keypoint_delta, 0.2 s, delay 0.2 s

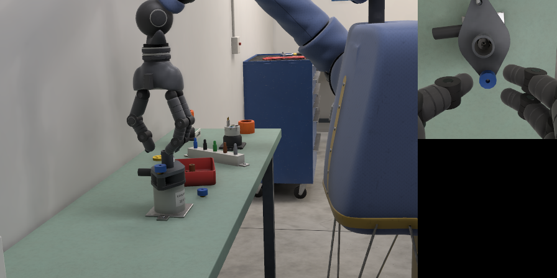R -114 268 1263, -1 100 -1, 93 0 -37, 33, tips 0 -28 177, 15 27 178, -15 27 178. Base. Camera 435, -1 20 98, 100 4 0

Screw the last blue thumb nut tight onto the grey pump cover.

R537496567498500490503500508t500500500i500500500m500500500 B500500500
